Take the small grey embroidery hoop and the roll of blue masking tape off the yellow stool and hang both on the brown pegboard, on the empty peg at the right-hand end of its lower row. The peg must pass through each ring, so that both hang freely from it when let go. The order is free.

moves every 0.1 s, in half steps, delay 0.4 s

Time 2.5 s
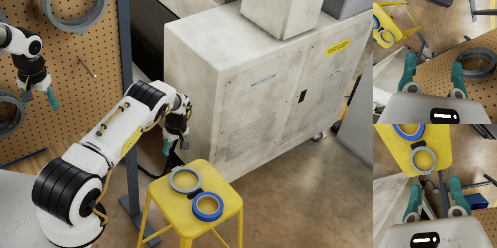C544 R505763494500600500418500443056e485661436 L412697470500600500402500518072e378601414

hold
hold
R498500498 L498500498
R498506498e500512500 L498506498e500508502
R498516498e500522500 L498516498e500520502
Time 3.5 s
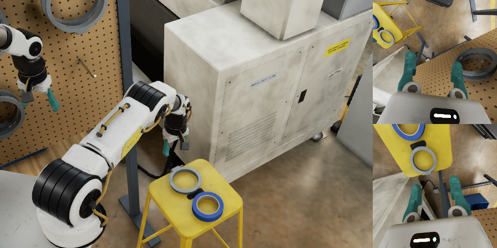C544 R505765493500600500418500443056e485662436 L412698470500600500402500518072e378602414

R500542498e500548500 L498546498e502546502
R498542498e500548500 L500544498e500546502
R498544498e500550500 L500546498e501548504
R498546498e498552500 L498546498e500548502
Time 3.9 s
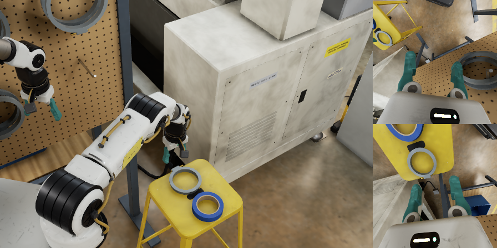C544 R505775493500600500418500443056e485672436 L412708470500600500402500518072e378611415

R500546498e498552500 L498546498e500548502
R500544498e500550500 L498544498e500548502
R498544498e500548500 L498544498e500548502
R498542498e500548500 L498544498e500548500
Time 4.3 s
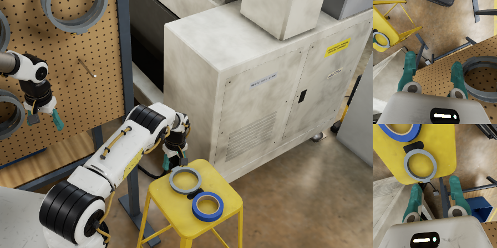C544 R505784494500600500418500443056e485681436 L412717470500600500402500518072e379620415

R498542498e498548500 L498544498e500548500
R498544498e500550500 L498546498e502548502
R498544498e500550500 L498546498e502548502
R500544498e500548500 L500544498e500546502
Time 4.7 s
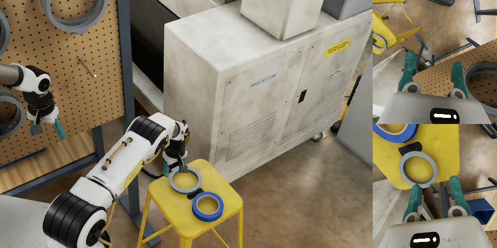C544 R505793493500600500418500443056e485690436 L412727470500600500402500518072e379629415

R500538498e500544500 L500538498e498546498
R498526498e500534500 L498526498e497540496
R498512498 L498514498e497526496
Le500510500
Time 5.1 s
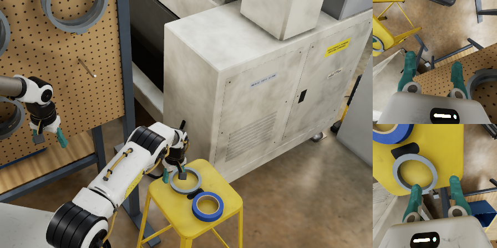C544 R505802494500600500418500443056e485699436 L412736470500600500402500518072e379638415

hold
hold
hold
L498500498
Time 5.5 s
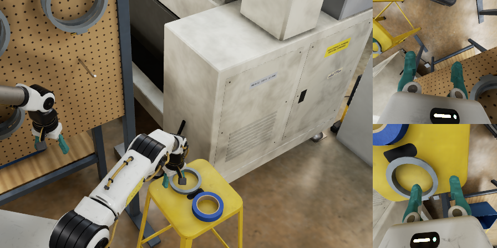C544 R505808494500600500418500443056e485705436 L412742470500600500402500518072e378646414

R500504498
R500520498
R498536498
R498542498
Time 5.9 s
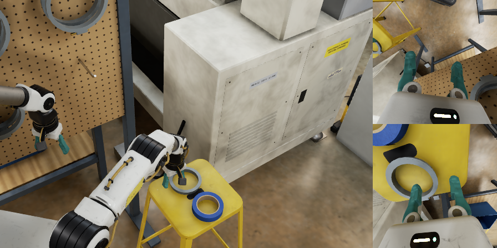C544 R505808493500600500418500443056e485705436 L412742470500600500402500518072e378646414

R498536498
R500522498
hold
hold
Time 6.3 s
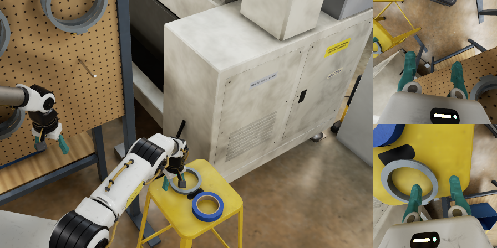C544 R505813493500600500418500443056e485709436 L412742470500600500402500518072e378646414

R498496498500500500460
R498496498500500500460
R498498500500500500460
hold
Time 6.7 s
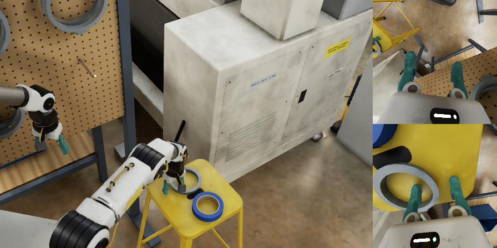C544 R505817493500600500418500443056e485714436 L412742470500600500402500518072e378646414

hold
R500496498500500500460
R500496498500500500482
hold
R498498498
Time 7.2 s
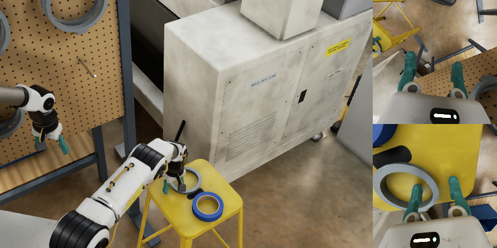C544 R505817493499600500418500443044e484715436 L412742470500600500402500518072e378646414

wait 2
R498494498502500500500
R498472500509500505500
R496444501516500510500
R488414502525500517500
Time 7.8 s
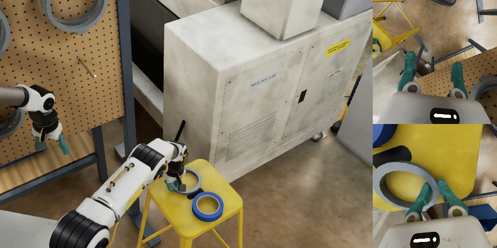C544 R505817493499600500418499443008e484715436 L412742470500600500402500518072e378646414

R478396503529500522500
R462388503534500523500
R448394503534500525500
R432400506534500525500
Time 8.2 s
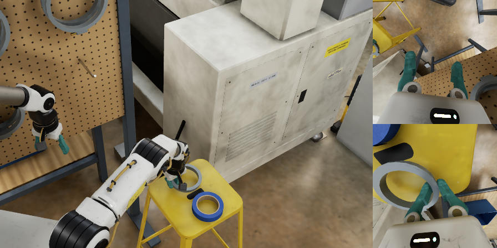C544 R504811494496600507418500443008e487708435 L412742470500600500402500518072e378646414

R424404507534498525500
R418406506534498525500
R418406506534498525500
R418406506536500527500
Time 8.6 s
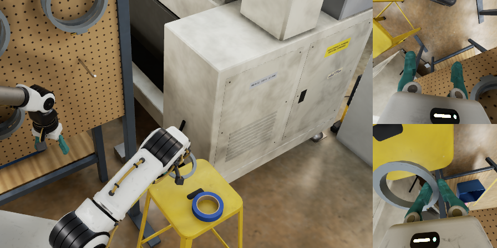C544 R497790495481594529417501444008e495689426 L412742470500600500402500518072e378646414

R418406506536500527500
R418406504536500527500
R418406504536498525500
R418406506536498525500
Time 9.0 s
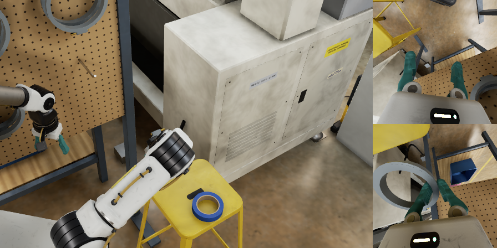C544 R482773496468582548418501443008e501679414 L412742470500600500402500518072e378646414

R420406506536498525500
R418404504536500525500
R420404504538500525500
R420404504536500525500
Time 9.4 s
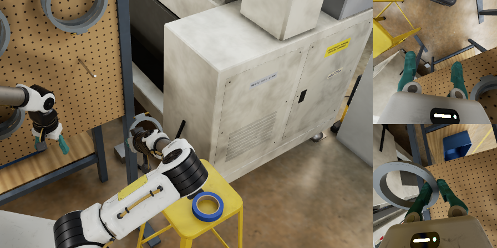C544 R466755497456562565418500443008e508679402 L412742470500600500402500518072e378646414

R422404503536500527500
R426402509536500525500
R435404513536500525500
R448414520531500522500
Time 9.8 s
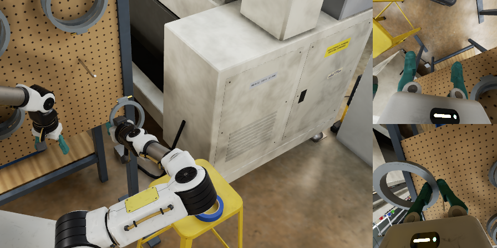C544 R451738498448538576418500443008e514687396 L412742470500600500402500518072e378646414

R465432521525500517500
R480454517516500510500
R491474507509500507500
hold
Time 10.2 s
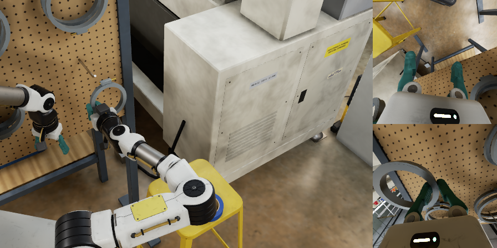C544 R438720500444512582418500443008e517700398 L412742470500600500402500518072e378646414

hold
R498498498
hold
hold
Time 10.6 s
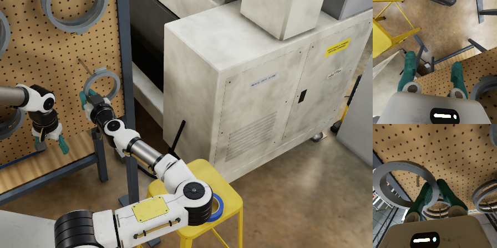C544 R435712503443500583417500443008e516707402 L412742470500600500402500518072e378646414

R484502516
R471506535
R455510555
R449512564
R447514566
R452518559
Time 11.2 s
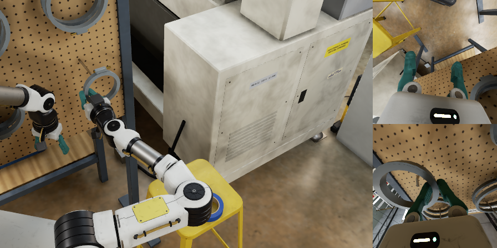C544 R434712504443500582418500443008e515708403 L412742470500600500402500518072e378646414

R460524548e460528546
R471528537e466538533
R479530525
R484526516
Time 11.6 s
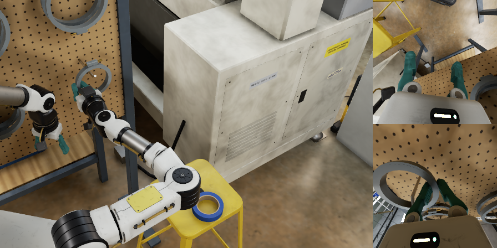C544 R425715516443500582418500443008e508711416 L412742470500600500402500518072e378646414

R491516509
R496506503
hold
hold
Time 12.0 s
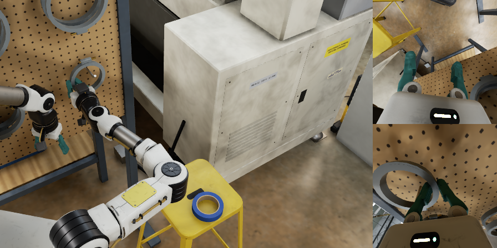C544 R419720525443500582418500443008e501717424 L412742470500600500402500518072e378646414

R500500498500500500526
hold
hold
R498498498
hold
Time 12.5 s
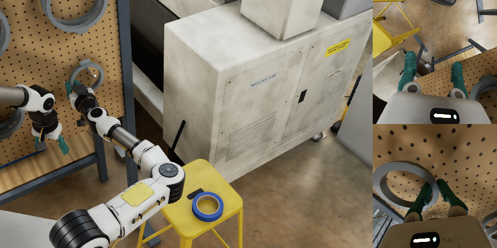C544 R418722526443500582418500443008e499719425 L412742470500600500402500518072e378646414

hold
R501498494
R515498476
R528498456
R541496437
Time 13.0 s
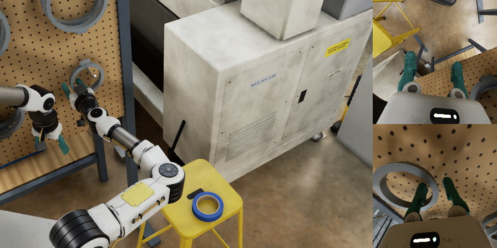C544 R418723526443500582418500443034e499719425 L412742470500600500402500518072e378646414

R546498429500498498500
R554502424495496493500
R559506421488494488504
R570520423483492480500
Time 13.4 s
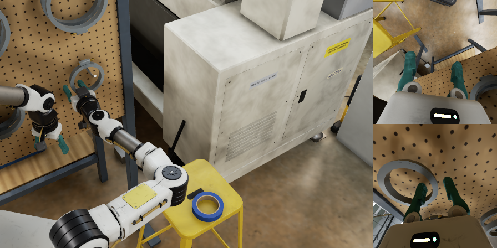C544 R420723522444500583417500444034e503719421 L412742470500600500402500518072e378646414

R579536430478490475506
R589552443476490471500
R592562452473490470508
R593566460473490470500
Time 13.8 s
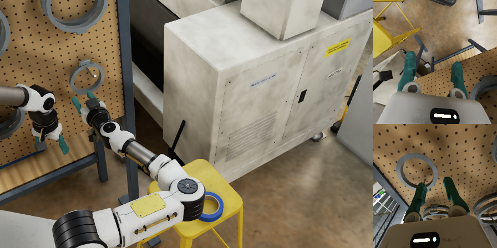C544 R431723508442505582418501442034e513713408 L412742470500600500402500518072e378646414

R595568460473488470500
R597568460473488470500
R597568460473490468505
R595566460473490470500e483450496
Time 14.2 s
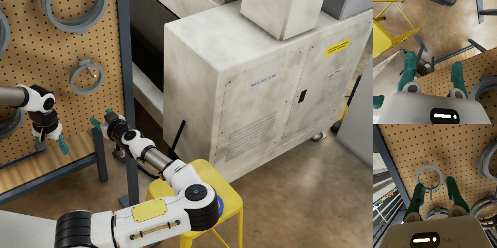C544 R448732496441527576423506437042e518698392 L412742470500600500402500518072e378646414

R597566460473490468500e484458502
R599566459473488470500e485468510
R599568457473490468504e486476516
R599566457473490470500e489482522
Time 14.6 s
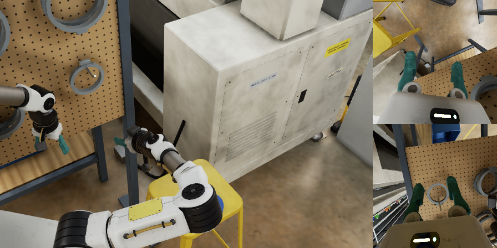C544 R466745488443550565429510431047e517688386 L412742470500600500402500518072e378646414

R597564458473490468500
R599564457473490468500
R599566457473490468504
R599564459475490469500
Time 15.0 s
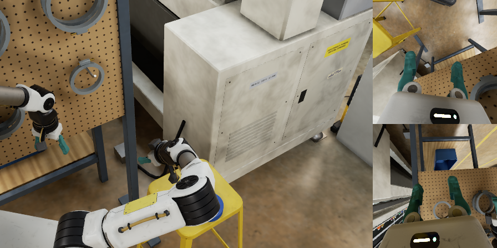C544 R485759481451571551436511424051e515682387 L412742470500600500402500518072e378646414

R597564460475490469503
R593568460473490468500
R589576461473490468500
R572588469473490468500
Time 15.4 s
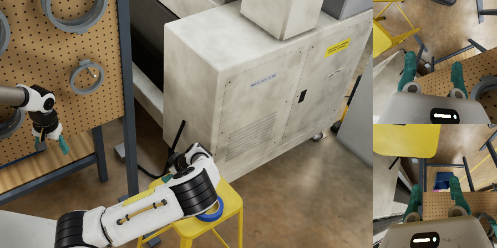C544 R504772473464587535443509418055e513681391 L412742470500600500402500518072e378646414

R555596476475490469500
R532590483478490473500
R517572491484494476500
R503544495490496483500
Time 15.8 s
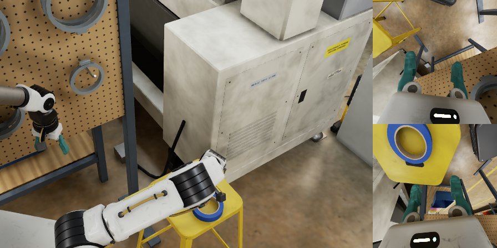C544 R523786465480596517451505413058e513686399 L412742470500600500402500518072e378645414

R500522498
hold
hold
hold
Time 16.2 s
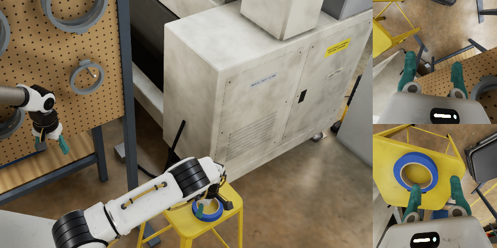C544 R531803462496600502456500410058e511695410 L412742470500600500402500518072e378645414

R498522498
R498544498
R498556498
R500548500
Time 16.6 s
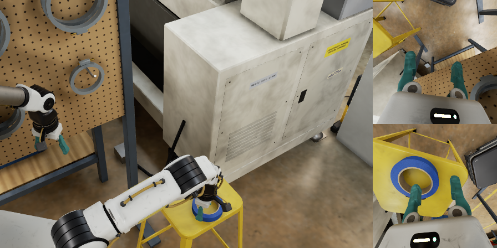C544 R531806462499600500457500410058e509697412 L412742470500600500402500518072e378645414

R498530500
hold
hold
R500496498500500498460
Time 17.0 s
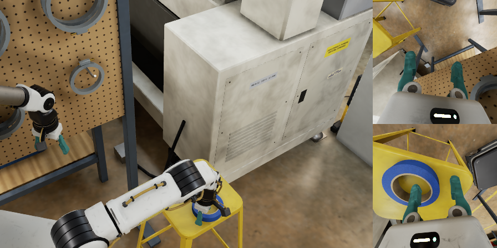C544 R531815462499600500457499410058e509703414 L412742470500600500402500518072e378646414

R500498498500500498460
R498498498500500500460
R498498498500500500460
R498496498500500500471
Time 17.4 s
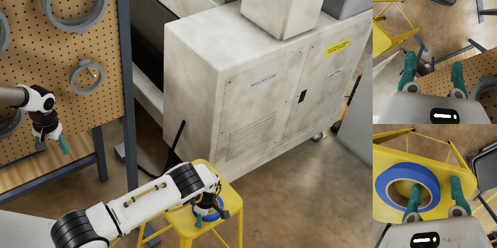C544 R531817462499600500457500410058e509706415 L412742470500600500402500518072e378645414

hold
hold
hold
hold
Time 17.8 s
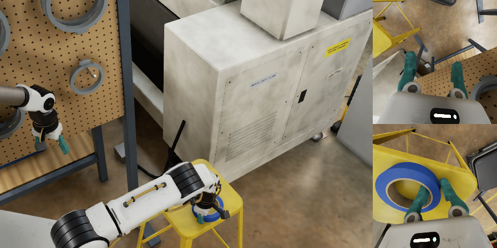C544 R531817462500600500457500410018e509706415 L412742470500600500402500518072e378645414

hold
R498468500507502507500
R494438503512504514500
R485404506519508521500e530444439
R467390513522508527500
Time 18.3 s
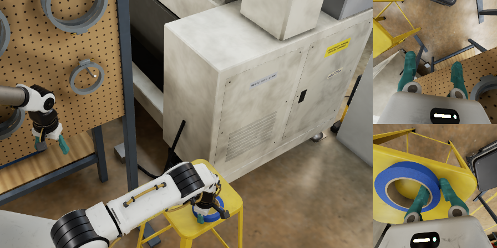C544 R531817462500600500457500410017e509706415 L412742470500600500402500518072e378645414

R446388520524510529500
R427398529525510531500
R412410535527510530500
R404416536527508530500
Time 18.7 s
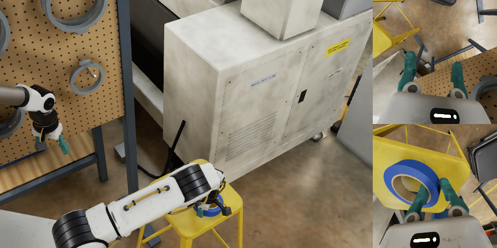C544 R529805463490599509454503411019e512699409 L412742470500600500402500518072e378645414

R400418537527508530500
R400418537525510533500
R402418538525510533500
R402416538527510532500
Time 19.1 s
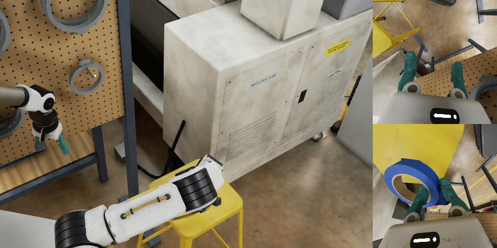C544 R515786469473593526447508416020e514688398 L412742470500600500402500518072e378646414

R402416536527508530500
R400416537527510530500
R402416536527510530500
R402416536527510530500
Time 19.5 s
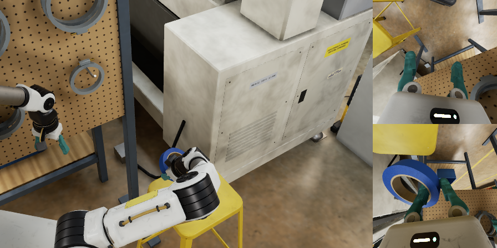C544 R497771476458580543440510421018e515684390 L412742470500600500402500518072e378646414

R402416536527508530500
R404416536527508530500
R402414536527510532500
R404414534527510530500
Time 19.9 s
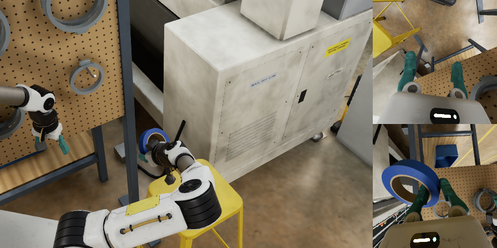C544 R478755483447562558432511427017e516685386 L412742470500600500402500518072e378646414

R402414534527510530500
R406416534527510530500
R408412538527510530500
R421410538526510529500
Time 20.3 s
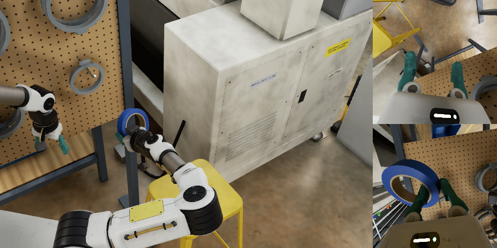C544 R460740491441540570426508433017e518691386 L412742470500600500402500518072e378646414

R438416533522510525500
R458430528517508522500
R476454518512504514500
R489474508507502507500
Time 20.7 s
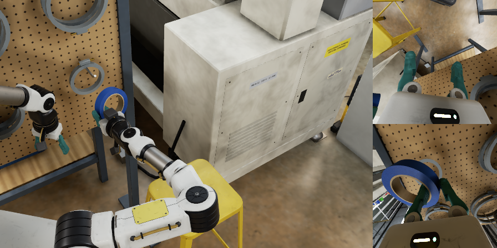C544 R443724498440516579421504439017e518700393 L412742470500600500402500518072e378646414

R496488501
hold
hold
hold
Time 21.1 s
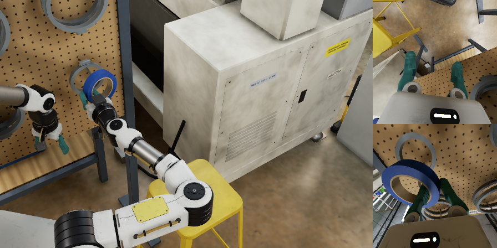C544 R435712504443501582418500443017e516707402 L412742470500600500402500518072e378646414

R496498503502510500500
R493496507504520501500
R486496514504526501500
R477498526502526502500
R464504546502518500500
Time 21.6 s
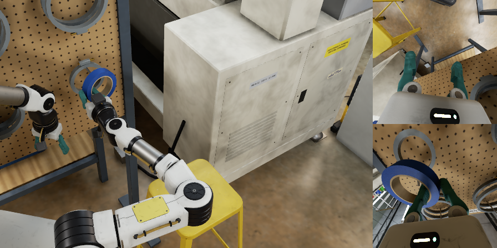C544 R435711504443500582418500443017e516708402 L412742470500600500402500518072e378646414

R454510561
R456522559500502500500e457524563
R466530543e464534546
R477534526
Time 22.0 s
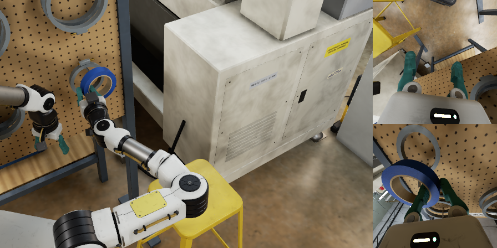C544 R432711508457498590410499457017e513707407 L412742470500600500402500518072e378646414

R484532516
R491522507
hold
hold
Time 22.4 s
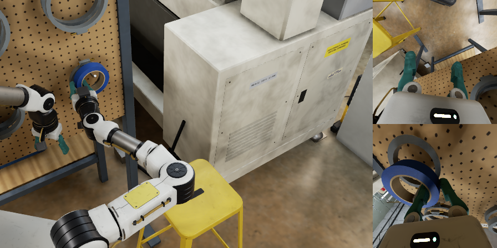C544 R425716519459498591409499459017e506711419 L412742470500600500402500518072e378646414

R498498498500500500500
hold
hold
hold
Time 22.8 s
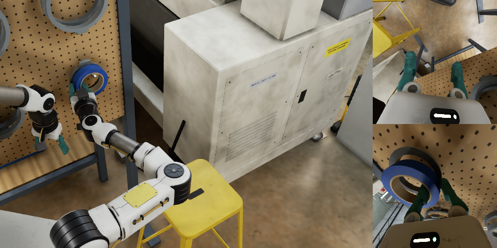C544 R424720521459498591409500459017e503715421 L412742470500600500402500518072e378646414

R498498498500500500523
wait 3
R500498498
hold
R499498496
R506500485
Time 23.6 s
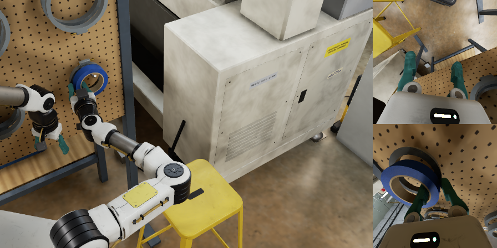C544 R424720521459498591409500459029e503715421 L412742470500600500402500518072e378646414

R518500469
R531500451
R541500437
R545498433
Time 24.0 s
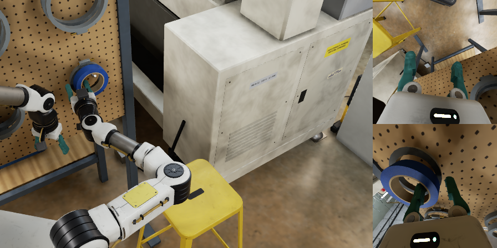C544 R424720521459497591409500459040e503715421 L412742470500600500402500518072e378646414

R543498437
R535498448
R525498462e522504454
R513498478e510506474
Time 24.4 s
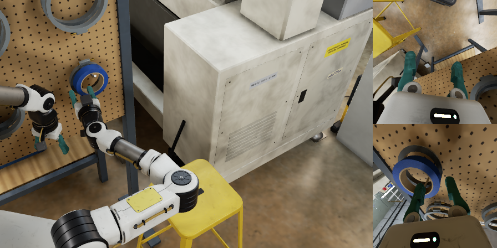C544 R429720512459498591409500459040e509715414 L412742470500600500402500518072e378646414

Re505504489
hold
R498498498
hold
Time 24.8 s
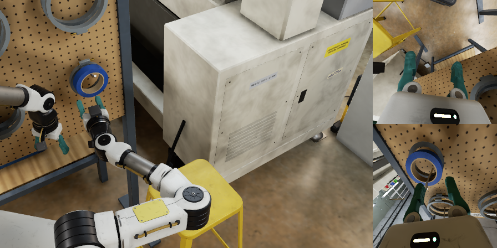C544 R437720502459498591409500459040e515714402 L412742470500600500402500518072e378646414

hold
hold
hold
hold
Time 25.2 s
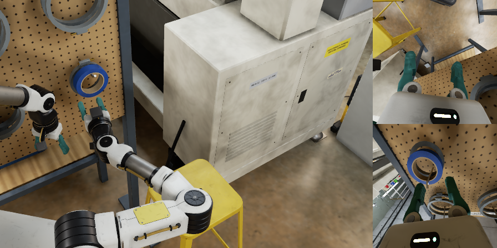C544 R437720501459498591409500459040e516715401 L412742470500600500402500518072e378646414

hold
hold
hold
hold
